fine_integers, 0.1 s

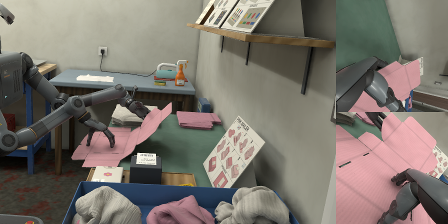R 557 -31 17, 9 -1 -100, 100 2 9, 96, tips 17 -12 122, 29 106 123, 6 106 124, -18 107 121. L 755 130 157, 20 -95 22, -79 -2 61, 96, tips 17 13 122, 29 -107 123, 6 -107 124, -18 -107 121. Base. Camera 848 -1641 626, 1 97 -26, 100 1 8
55661,-3090,1699,21509,21913,923,9600,1694,-1155,12218,2908,10618,12341,560,10596,12437,-1798,10687,12105,75463,12987,15714,13246,-4736,9211,9600,1683,1296,12184,2919,-10718,12303,560,-10686,12419,-1799,-10701,12100,0,0,0

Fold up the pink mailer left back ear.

55694,-3154,951,21820,22213,193,9600,1666,-1265,12182,2905,10593,12350,560,10676,12526,-1797,10676,12109,72542,12843,15985,13223,-6894,9299,9600,1683,1262,12196,2906,-10596,12350,560,-10665,12422,-1799,-10703,12098,-7,0,-3
